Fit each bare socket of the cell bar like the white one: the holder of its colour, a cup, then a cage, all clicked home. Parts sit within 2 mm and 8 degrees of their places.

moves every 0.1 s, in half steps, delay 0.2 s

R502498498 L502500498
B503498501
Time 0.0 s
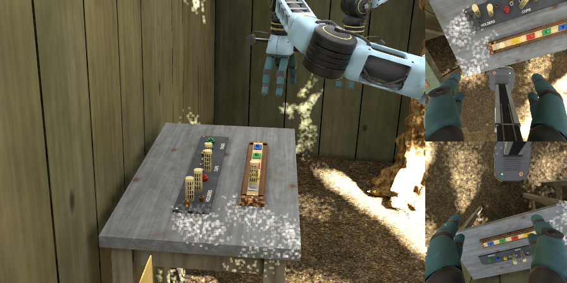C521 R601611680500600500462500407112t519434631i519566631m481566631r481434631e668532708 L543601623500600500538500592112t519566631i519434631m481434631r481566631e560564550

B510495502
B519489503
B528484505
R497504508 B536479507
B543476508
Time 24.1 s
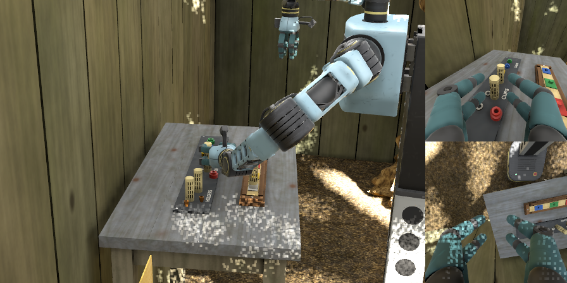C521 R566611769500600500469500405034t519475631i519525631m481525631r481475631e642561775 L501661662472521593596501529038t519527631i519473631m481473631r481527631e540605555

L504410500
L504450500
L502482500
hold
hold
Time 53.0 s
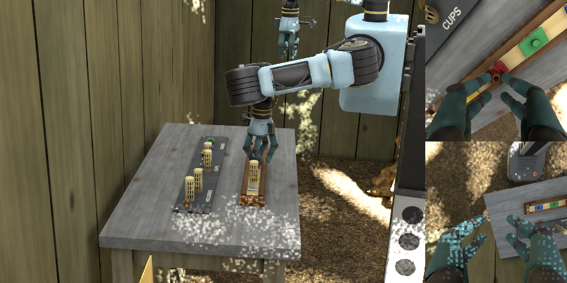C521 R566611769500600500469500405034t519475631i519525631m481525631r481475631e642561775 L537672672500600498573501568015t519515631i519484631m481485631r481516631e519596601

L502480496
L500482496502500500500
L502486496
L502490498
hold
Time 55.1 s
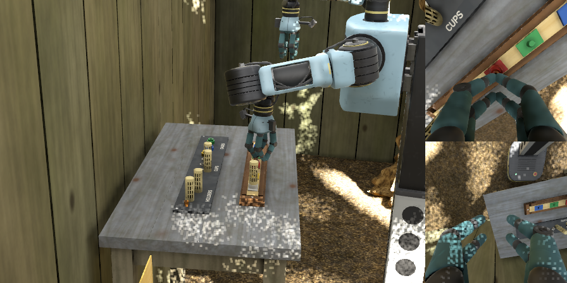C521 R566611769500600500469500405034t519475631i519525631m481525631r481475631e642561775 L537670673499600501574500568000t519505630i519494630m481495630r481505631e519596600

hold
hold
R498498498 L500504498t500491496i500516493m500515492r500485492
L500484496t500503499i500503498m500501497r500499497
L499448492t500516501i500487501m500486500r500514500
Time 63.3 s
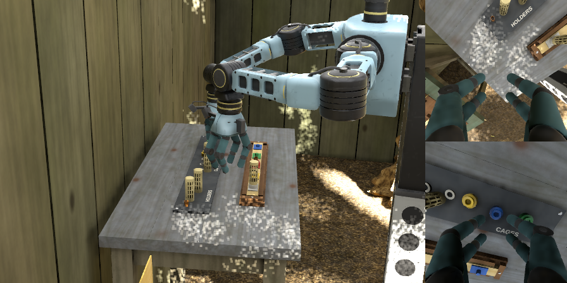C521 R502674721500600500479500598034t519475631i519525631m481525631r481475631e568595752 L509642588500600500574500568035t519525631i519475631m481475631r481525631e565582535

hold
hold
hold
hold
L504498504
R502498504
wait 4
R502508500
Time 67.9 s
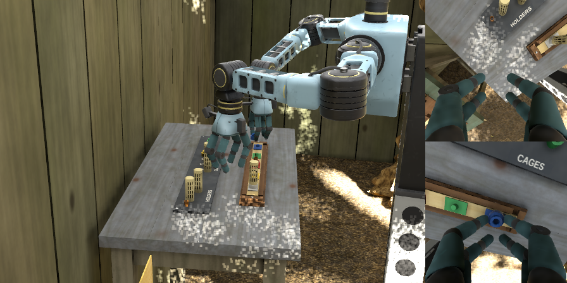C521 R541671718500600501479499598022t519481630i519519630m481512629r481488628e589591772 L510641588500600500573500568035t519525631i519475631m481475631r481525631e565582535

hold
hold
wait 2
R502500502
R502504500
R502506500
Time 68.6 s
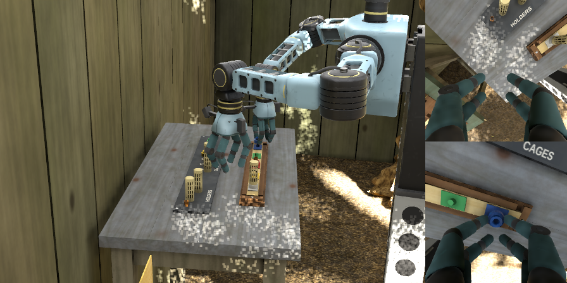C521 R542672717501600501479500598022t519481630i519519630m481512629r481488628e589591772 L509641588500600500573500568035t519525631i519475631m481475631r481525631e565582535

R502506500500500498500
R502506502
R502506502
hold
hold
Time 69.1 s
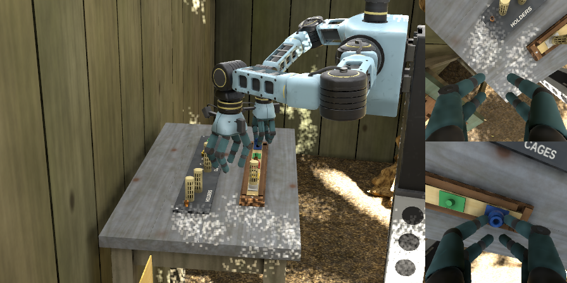C521 R542673717502600501479500598022t519481630i519519630m481512629r481488628e589592771 L509641588500600500573500568035t519525631i519475631m481475631r481525631e565582535

hold
Rt500503499i500494499
Rt500501500i500498500
Rt500499500i500501500m500501500r500499500
Rt500497500i500503500m500503500r500497500
Rt500497500
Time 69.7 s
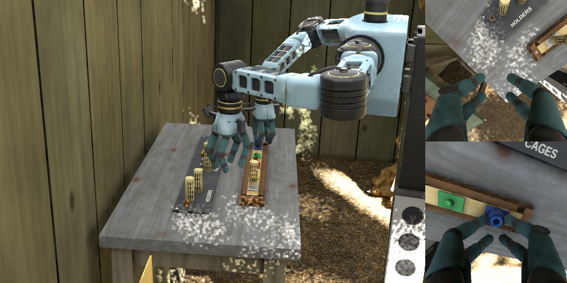C521 R542674717502600501479500598024t519480631i519520631m481512629r481488628e589592771 L509641588500600500573500568035t519525631i519475631m481475631r481525631e565582535

Rm500503500r500497500
Rm500505501r500495501
Rm500507502r500493502
Rm500507502r500493502
Rt500499501
Ri500501500m500503501r500497501
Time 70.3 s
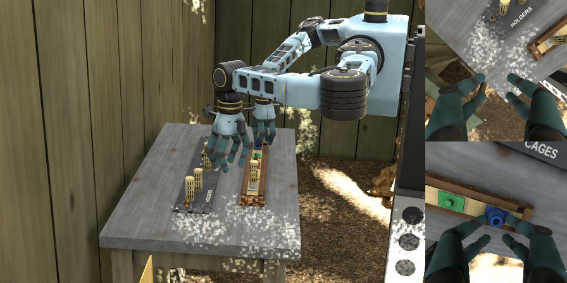C521 R542674717502600501479500598029t519477630i519523631m481520630r481480630e589592771 L509641588500600500573500568035t519525631i519475631m481475631r481525631e565582535

Rr500498501
R502498500500500502500
R504490500m500501500
R504482500500500504500
R504476502
R502474502498500504500e507484505
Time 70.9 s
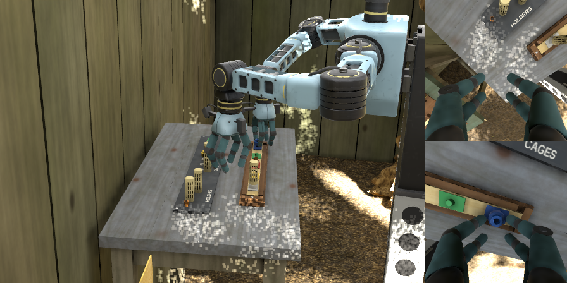C521 R543673717502600501479500598031t519476631i519524631m481523631r481477631e589592771 L509641588500600500573500568035t519525631i519475631m481475631r481525631e565582535

R502478502
R502486502
hold
R502496500
hold
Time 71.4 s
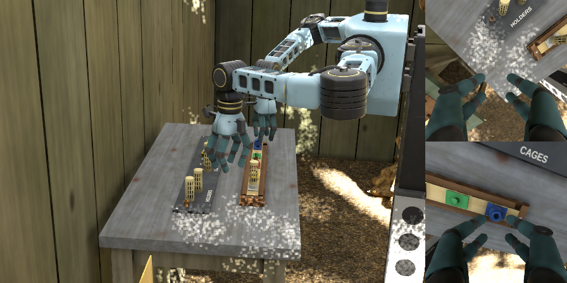C521 R543669717500600500479500598031t519476631i519524631m481523631r481477631e590589772 L510641588500600500573500568035t519525631i519475631m481475631r481525631e565582535

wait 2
R500500502t500506500i500495500m500495500r500505500
hold
Rt500506500r500505500
Rt500506500i500496500m500495500r500505500
R502500500t500506500i500496500m500495500r500505500
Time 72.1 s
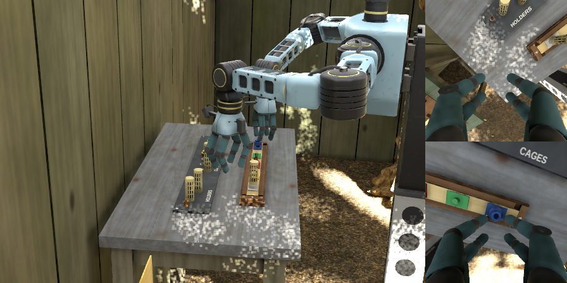C521 R542669717500600500479500598024t519480631i519521631m481521631r481479631e590589772 L509641588500600500573500568035t519525631i519475631m481475631r481525631e565582535

Rt500506500i500496500r500505500
Rt500505500i500496500m500495500r500505500
Ri500496500m500495500r500505500
R502502502i500496500r500504500
Ri500496500m500497500
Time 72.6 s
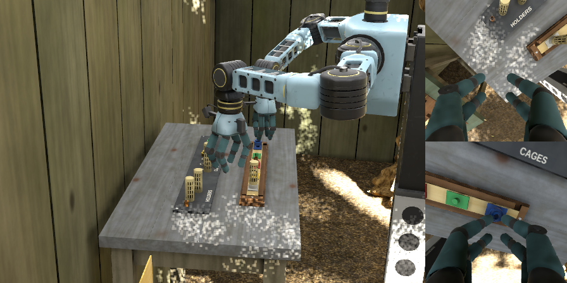C521 R542669717500600500479500598010t519489632i519515631m481514631r481487631e590589772 L509641588500600500573500568035t519525631i519475631m481475631r481525631e565582535

Rt500503499i500497499m500497499r500503499
Rt500500499i500497500m500499500r500501500
R502506500
R504512500t500499500
R504516500
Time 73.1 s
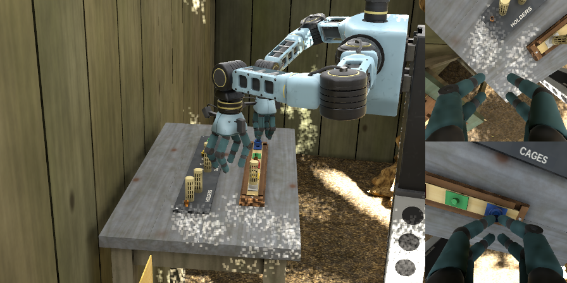C521 R542669718500600500479500598003t519491631i519510631m481510631r481490631e590590772 L509641588500600500573500568035t519525631i519475631m481475631r481525631e565582535

R504518500
R504520502
R504524502i500500501
R504528502t500499501
R504532502
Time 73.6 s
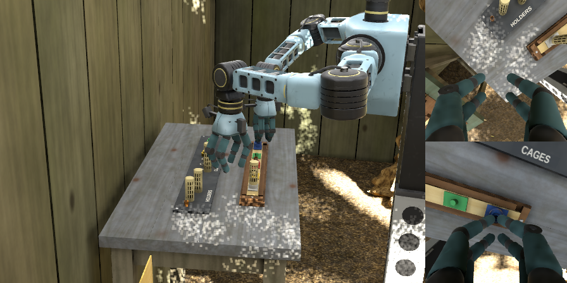C521 R542671717498600500479500598003t519491631i519510630m481510631r481490631e590590772 L510641588500600500573500568035t519525631i519475631m481475631r481525631e565582535

hold
Ri500500501
hold
Ri500500502
Rt500498502
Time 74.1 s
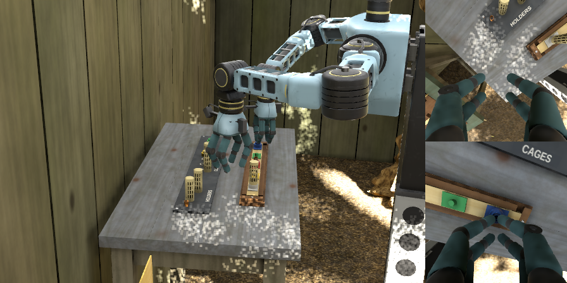C521 R542672717497600500479499598002t518491630i519510630m481510631r481490631e590591772 L510641588500600500574500568035t519525631i519475631m481475631r481525631e565582535

Rt500497502
R502514502t500483502i500514502m500512500r500487500
R502498502t500476501i500520501m500515500r500484500
R500476502t500474501i500524501r500486500
R496448502t500490499i500525502
R481436510t500502499i500506500
R456446524t500507500i500497500
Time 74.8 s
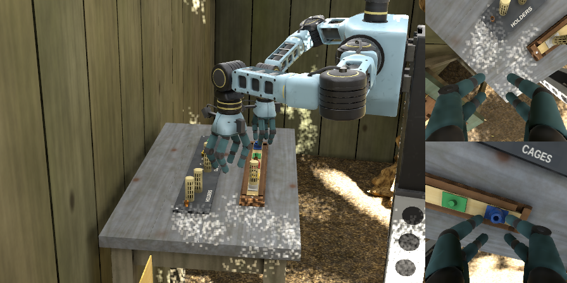C521 R542669717499600500479500598046t518468632i519529632m481524631r481476631e590590772 L509642588500600500573500568035t519525631i519475631m481475631r481525631e565582535

R425466539t500505500i500493499
R396486551
R383502559e449498466
R377514561
R381526559i500499500
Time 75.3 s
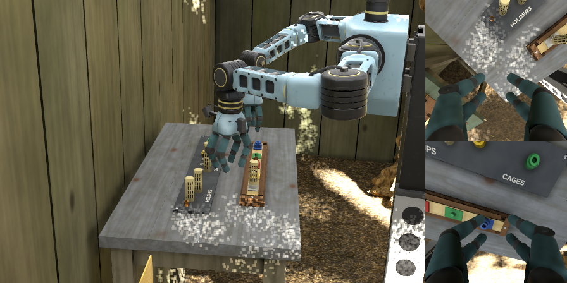C521 R526663725500600500479500598036t518474631i519526631m481525631r481475631e585587770 L509641588500600500573500568035t519525631i519475631m481475631r481525631e565582535

R390538556
R410548546
R439552534502500502500
R466544521
hold
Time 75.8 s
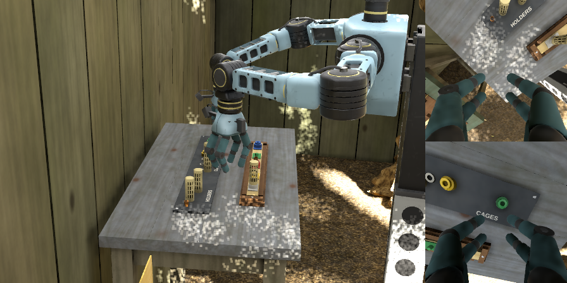C521 R505670736501600500479501598035t518474631i519525631m481525631r481475631e574592759 L509641588500600500574500568035t519525631i519475631m481475631r481525631e565582535

R496512504
hold
hold
hold
hold
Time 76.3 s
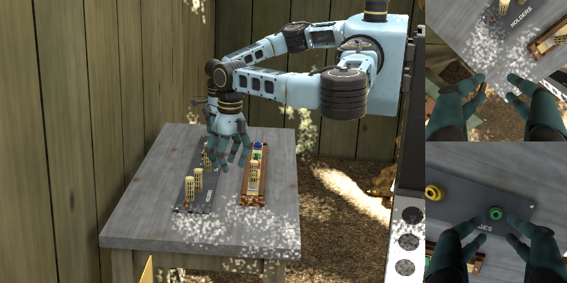C521 R503674737500600500479500598035t518474631i519525631m481525631r481475631e572594757 L510641588500600500573500568035t519525631i519475631m481475631r481525631e565582535

hold
R502508500
R502518500
R502528500498500502500
R502532500
R504528502
R502520502
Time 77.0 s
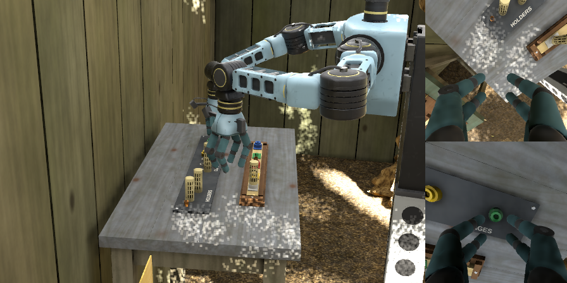C521 R503676737500600500479500598035t518474631i519525631m481525631r481475631e572595757 L509641588500600500573500568035t519525631i519475631m481475631r481525631e565582535

R502512502
hold
hold
hold
hold
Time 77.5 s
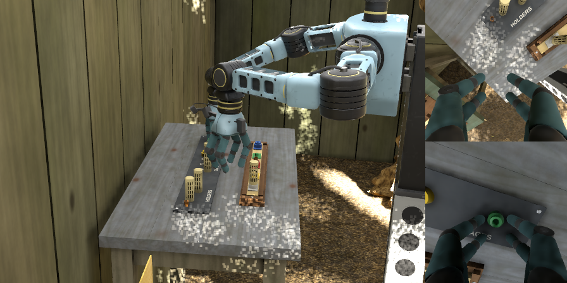C521 R502680737499600500479500598035t518474631i519525631m481525631r481475631e572597756 L509641588500600500573500568035t519525631i519475631m481475631r481525631e565582535

Rt500506500i500495500m500494500r500506500
Rt500512500i500489500m500488500r500512500
Rt500512500i500489500
Rt500502499i500497499m500497499r500504499
Rt500504498i500492497m500496498r500505498
Rm500497497r500504497
Rt500507498i500489497m500494498r500506498
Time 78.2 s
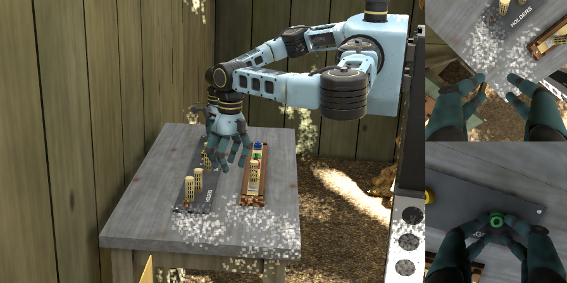C521 R502680737499600500479500598024t518481632i519521632m481516631r481484631e572597756 L510641588500600500573500568035t519525631i519475631m481475631r481525631e565582535

Ri500490498
hold
hold
hold
R504484500
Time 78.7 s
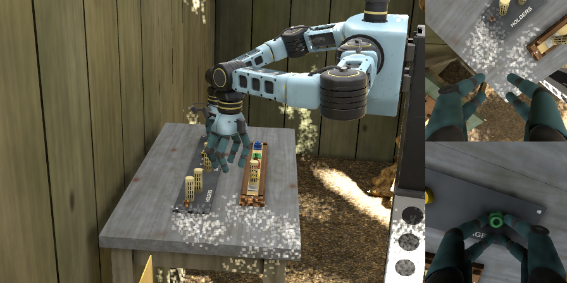C521 R502680737499600500479500598022t518481631i519519631m481510628r481490629e572597756 L509641588500600500574500568035t519525631i519475631m481475631r481525631e565582535

R510466495
R524446478
R544436458
R566440434
R583450418
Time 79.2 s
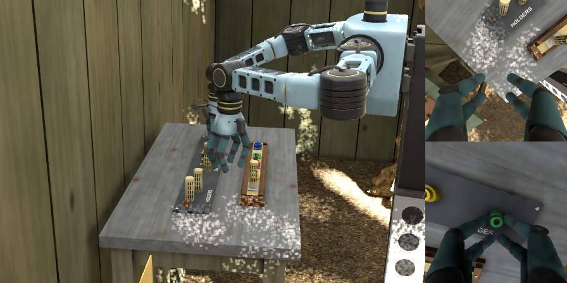C521 R503676736499600500479500598022t518481631i519520632m481510628r481490629e573595758 L509642588500600500574500568035t519525631i519475631m481475631r481525631e565582535

R592464408
R596476401500500498500
R598488399e500490502
R600496399
R596508403
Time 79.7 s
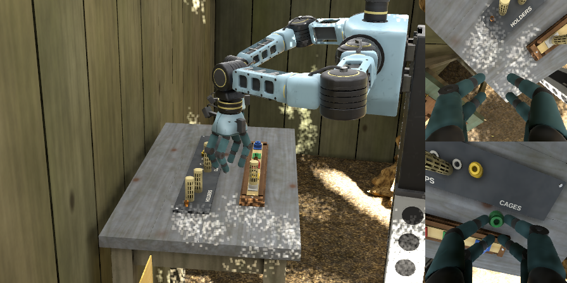C521 R519667719498600500479499598022t518481631i519520632m481510628r481490629e578590764 L510641588500600500573500568035t519525631i519475631m481475631r481525631e565582535

R591520412
R570530432
R548532454
R528524473
R515514489
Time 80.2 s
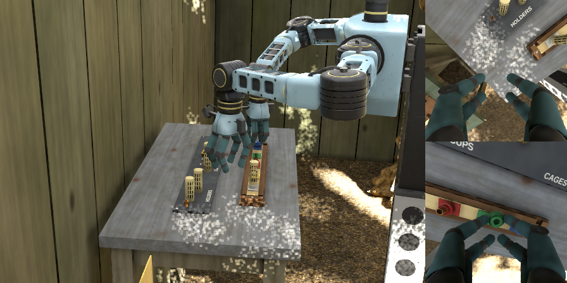C521 R537669700499600501479499598022t518481631i519520632m481510628r481490629e576591762 L510641588500600500573500568035t519525631i519475631m481475631r481525631e565582535

hold
hold
hold
hold
hold
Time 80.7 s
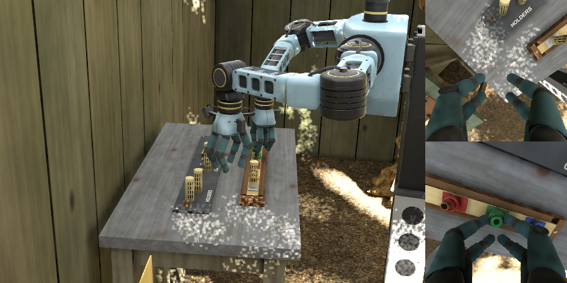C521 R540672697500600500479500598022t518481631i519520632m481510628r481490629e575593760 L509641588500600500573500568035t519525631i519475631m481475631r481525631e565582535

R502502502504500500500i500489496
R504504502506500499500
R504506502
R504506502
R504508500
hold
R502504502
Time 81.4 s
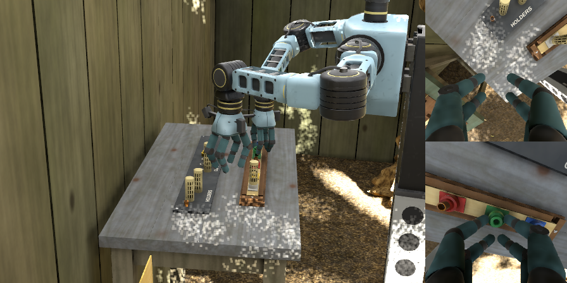C521 R540673697500600503479497598022t518481631i519519631m481510628r481490629e574593759 L509641588500600500573500568035t519525631i519475631m481475631r481525631e565582535

R502502502
hold
hold
hold
Rt500504499i500492497
Rt500501500i500497499
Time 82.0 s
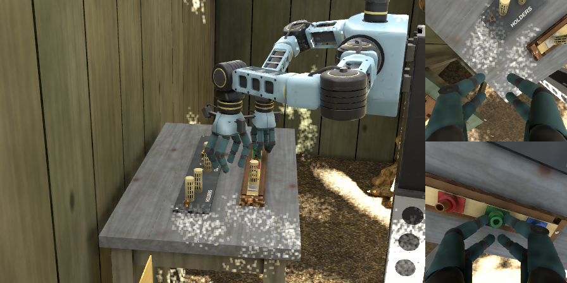C521 R540674697500600503479497598022t518481631i519519631m481510628r481490629e574594759 L509641588500600500573500568035t519525631i519475631m481475631r481525631e565582535

Rt500499500i500501500m500501500r500499500
Rt500497500i500503500m500503500r500496500
Rt500495499i500505500m500506500r500494500
Rt500496500
Rt500498500i500502500m500507501r500493501
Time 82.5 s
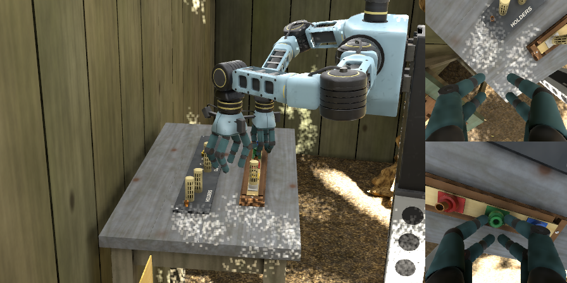C521 R540674697500600503479497598026t518479631i519521631m481511628r481489629e574594759 L509641588500600500573500568035t519525631i519475631m481475631r481525631e565582535

Rm500507502r500493502
Rm500507502r500493502
hold
Rm500504501r500496501
hold
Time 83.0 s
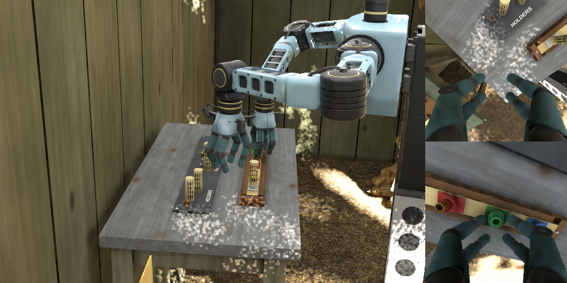C521 R540674697500600503479497598032t518476631i519524631m481520630r481480630e574594759 L509641588500600500574500568035t519525631i519475631m481475631r481525631e565582535

R502498502
R502490502498500500500
R504482502
R504476504496500500500
R504476504
R502480502
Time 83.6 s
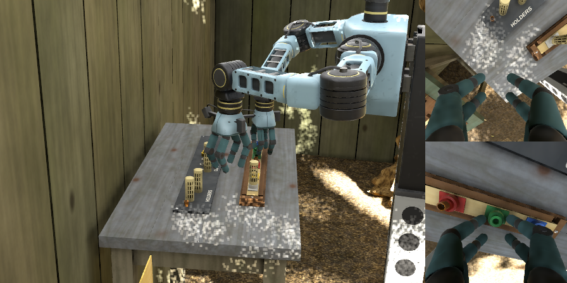C521 R540672697500600502479498598032t518476631i519524631m481523631r481477631e575593760 L509641588500600500573500568035t519525631i519475631m481475631r481525631e565582535

R502486502498500500500
hold
R502496502
hold
hold
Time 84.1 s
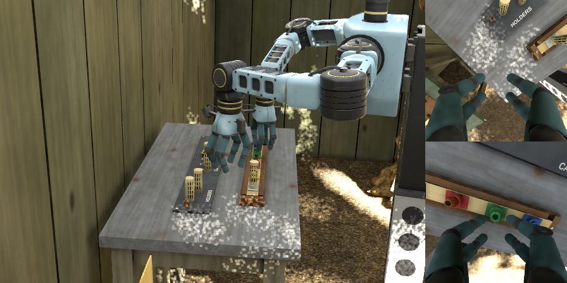C521 R540669697500600500479500598032t518476631i519524631m481523631r481477631e575592761 L509641588500600500573500568035t519525631i519475631m481475631r481525631e565582535

Rt500505500i500495500m500496500r500505500
R504500500
Rt500505500i500495500
Rt500505500i500495500m500496500r500505500
Rt500505500i500495500m500496500r500505500
Rt500505500i500495500
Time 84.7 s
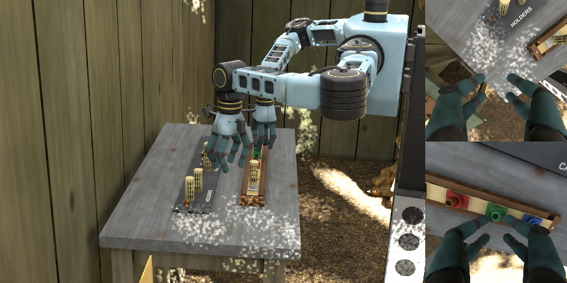C521 R540669697500600500479500598021t518482631i519519631m481519631r481482631e575592761 L509641588500600500573500568035t519525631i519475631m481475631r481525631e565582535

Rt500505500i500495500m500496500r500505500
R502500500t500505500i500495500m500496500r500505500
Ri500495500
Rm500496500r500503500
R502500502m500496500
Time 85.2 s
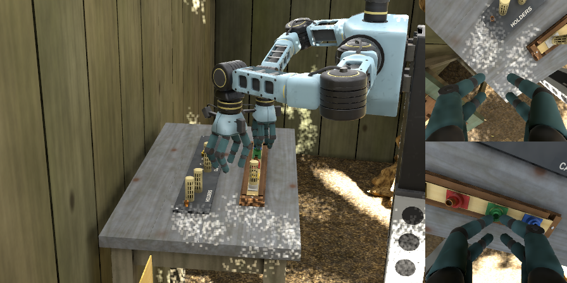C521 R540669697500600500479500598007t518489631i519512631m481514631r481488631e575592761 L509641588500600500573500568035t519525631i519475631m481475631r481525631e565582535

R502502502t500503499i500496499m500497499r500504499
R502506502t500506497i500492496m500493497r500508496
R502512502t501500500i500500501m500499500r500500501
R502516502t500498501i500502501m500500501r500498501
R502518502
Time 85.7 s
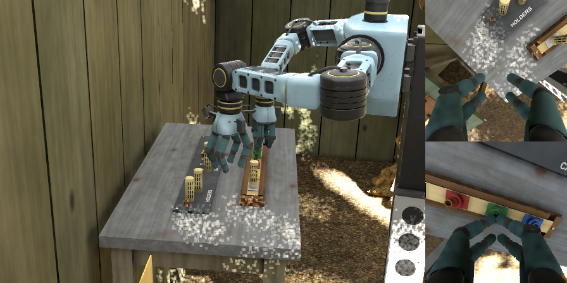C521 R540670697500600500479500598000t518493630i519507630m481509629r481494629e575592761 L509641588500600500573500568035t519525631i519475631m481475631r481525631e565582535

R502520502i500503501
R504526502t500498501i500504502
R504528502
R504530502i500506504
R502528502t500496502i500504503
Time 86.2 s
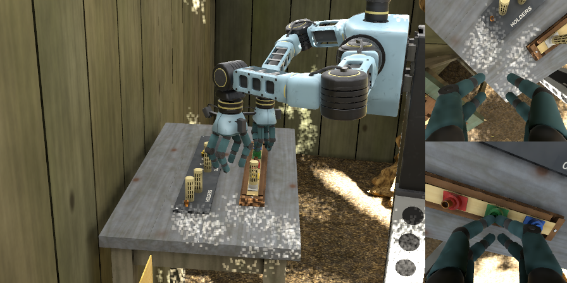C521 R540672697499600500479499598000t518493630i519509630m481510631r481490631e575593761 L510641588500600500573500568035t519525631i519475631m481475631r481525631e565582535

Rt500494503
Rt500493503
Rt500492504
Rt500491504
Rt500490504
R502516502t500475504i500517502m500513500r500487500
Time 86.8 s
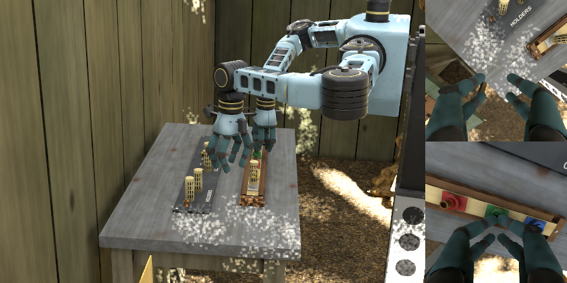C521 R540672697497600500479499598000t518494629i519510631m481510631r481490631e576593761 L510641588500600500574500568035t519525631i519475631m481475631r481525631e565582535

R502498502t500468503i500523501m500515500r500484500
R500474500t500465503i500526501m500514500
R496448500500498496500t500479501i500512500
R480434506500492498500t500503499i500500499
R451446516500484500500t500512499i500494499
R418466527500474500500
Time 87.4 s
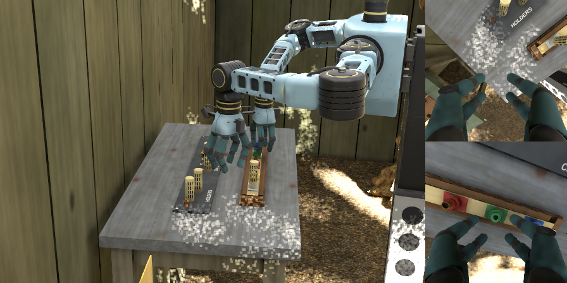C521 R539668697500600500479500598054t518462632i519532632m481524631r481475631e575591761 L509642588500600500573500568035t519525631i519475631m481475631r481525631e565582535

R389486536500464500500
R373502539500456500500
R369514540500452500500t500501500
R373526539500454502500
R381540537500456502500
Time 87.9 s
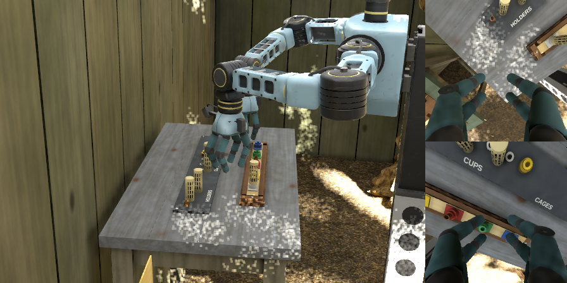C521 R520663703501600500458500591036t518474631i519526631m481525631r481475631e570589756 L509641588500600500574500568035t519525631i519475631m481475631r481525631e565582535

R402548531500464504500
R434552522500472504500
R463544515500482504500
R485528509
hold
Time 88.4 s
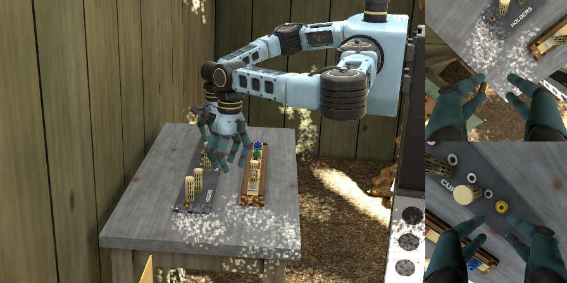C521 R500670709501600500436501577036t518474631i519526631m481525631r481475631e564594745 L509641588500600500573500568035t519525631i519475631m481475631r481525631e565582535

hold
hold
hold
hold
hold
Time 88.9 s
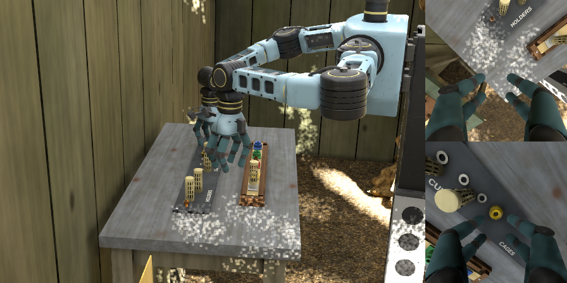C521 R498674710500600500433500574036t518474631i519526631m481525631r481475631e563596743 L509641588500600500573500568035t519525631i519475631m481475631r481525631e565582535

R502508500
R500518500
R500528500
R502532500
R502528502
R504522502
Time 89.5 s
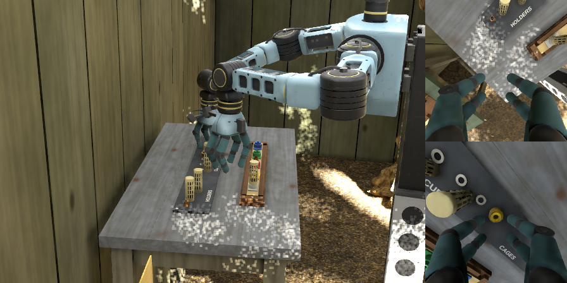C521 R497677709500600500433500574036t518474631i519526631m481525631r481475631e563597742 L509641588500600500573500568035t519525631i519475631m481475631r481525631e565582535

hold
hold
R502500500
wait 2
Rt500506500i500494500m500494500r500506500
Rt500512500i500488500m500488500r500512500
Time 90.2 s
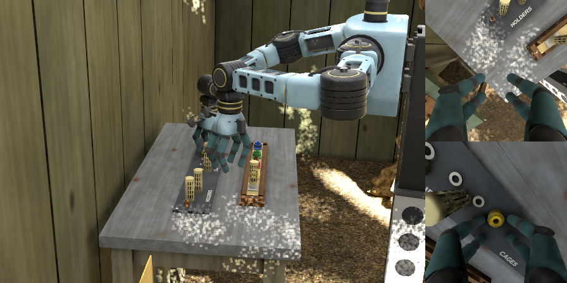C521 R497680710500600500433500575035t518474631i519526631m481525631r481475631e563599741 L510641588500600500573500568035t519525631i519475631m481475631r481525631e565582535

hold
Rt500502499i500497499m500497499r500503499
Rt500502498i500493497m500497498r500503498
Rt500503498i500492497m500497498r500503498
Rt500507498i500490497m500494498r500506498
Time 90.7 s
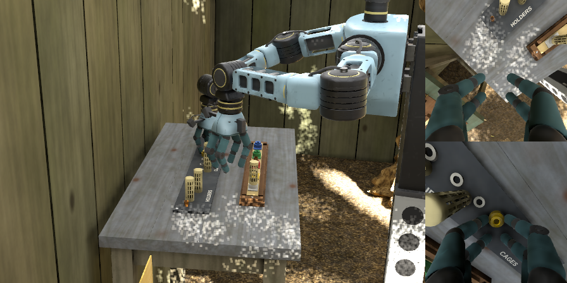C521 R497680709500600500433500574024t518481631i519520631m481516631r481484631e563599741 L510641588500600500573500568035t519525631i519475631m481475631r481525631e565582535

Ri500491498
hold
Rt500506499
hold
hold
